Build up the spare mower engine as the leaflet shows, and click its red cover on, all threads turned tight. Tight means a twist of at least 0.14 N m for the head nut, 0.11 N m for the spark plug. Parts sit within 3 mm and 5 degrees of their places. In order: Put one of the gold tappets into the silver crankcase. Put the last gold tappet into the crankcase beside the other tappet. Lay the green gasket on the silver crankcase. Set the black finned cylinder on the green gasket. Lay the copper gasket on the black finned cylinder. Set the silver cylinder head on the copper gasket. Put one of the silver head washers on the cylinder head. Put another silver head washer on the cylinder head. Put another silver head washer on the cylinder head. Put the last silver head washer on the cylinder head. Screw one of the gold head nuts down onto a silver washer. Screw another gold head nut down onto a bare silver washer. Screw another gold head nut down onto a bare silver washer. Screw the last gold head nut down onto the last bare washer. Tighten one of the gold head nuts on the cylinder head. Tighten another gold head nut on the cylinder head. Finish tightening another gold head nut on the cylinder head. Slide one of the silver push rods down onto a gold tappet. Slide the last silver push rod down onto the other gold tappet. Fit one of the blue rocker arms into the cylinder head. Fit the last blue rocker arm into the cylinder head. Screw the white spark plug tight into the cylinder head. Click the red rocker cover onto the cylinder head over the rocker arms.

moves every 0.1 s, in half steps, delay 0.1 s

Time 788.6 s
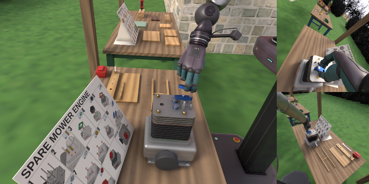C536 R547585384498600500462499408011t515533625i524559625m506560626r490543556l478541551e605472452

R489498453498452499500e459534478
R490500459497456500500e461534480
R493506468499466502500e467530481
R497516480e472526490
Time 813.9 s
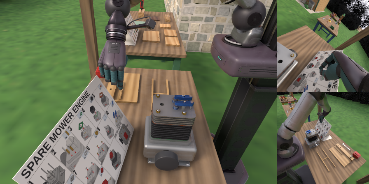C536 R487579376500600500494500400000t512542623i519551626m506543568r490541561l479540555e545480448

Ri501498499
hold
hold
hold
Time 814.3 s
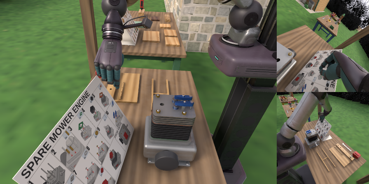C536 R485579376500600500494500400000t512542623i519551625m506543568r490541561l479540555e543480448

hold
hold
hold
hold
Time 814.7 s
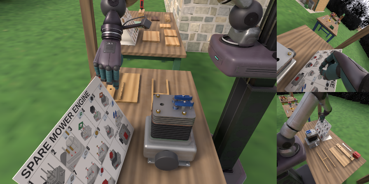C536 R484579376500600500494500400000t512542623i520551625m506543568r490541561l479540555e542480448

Rt501496501i500504502m500500504
Rt500479504i500523504m499500520r500500501
Rt499466504i502542502m498525548r500500502l500499501
Rt502457500i505543498m499548550l500500502
Rt503466497i505534495m501560534r500500502l500500502
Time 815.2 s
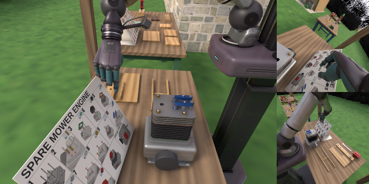C536 R484579376500600500494500400007t513531626i520565629m506542581r490541561l479540555e542480448

Rt502476495r500500502l500500502
Ri501510497m501520501r500500502
Rm500507499r500500502l500500502
hold
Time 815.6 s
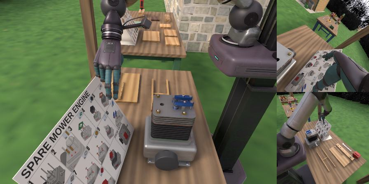C536 R484579376500600500494500400096t515490624i524604625m506602626r490541564l478540557e542480448

Rt501500500r500499501l501500501
R505498511500502500500t501514502i499491501m500491500r500499501l501499501
R517496534500512500500t501518502i499488501m500488500
R530496565500522500500i500486501m500488500
